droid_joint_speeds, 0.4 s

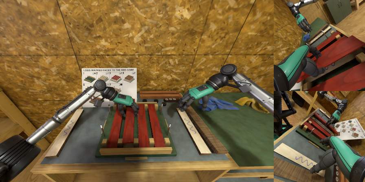R joints 63 55 -38 81 104 -99 -68, 497 -294 540, -1 0 -100, -2 100 0, 96, tips 15 -12 123, 21 105 125, 4 106 126, -13 107 122, -27 101 104. L joints 58 32 -45 90 92 -77 -48, 502 40 493, 1 -17 -98, -1 98 -17, 41, tips 15 -19 124, 24 -75 125, 7 -76 125, -10 -42 56, -22 -42 51. Torso joints 273. Base. Head 0 26. Camera 135 0 871, 85 0 -52, 0 -100 0

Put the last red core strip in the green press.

[-0.06, 0.08, 0.06, -0.35, 0.05, -0.16, -0.47, 0.29, 0.000, 0.041, 0.002, 0.000, -0.041, 0.002, 0.000, -0.040, 0.000, 0.000, -0.039, 0.000, 0.001, -0.037, 0.013, -0.09, 0.02, 0.00, -0.01, -0.02, 0.07, -0.07, 0.72, 0.000, 0.000, 0.000, 0.000, 0.000, 0.000, 0.000, 0.000, 0.000, 0.000, 0.000, 0.000, 0.000, 0.000, 0.000, 0.000, 0.000, 0.000, 0.000, 0.00, 0.00]
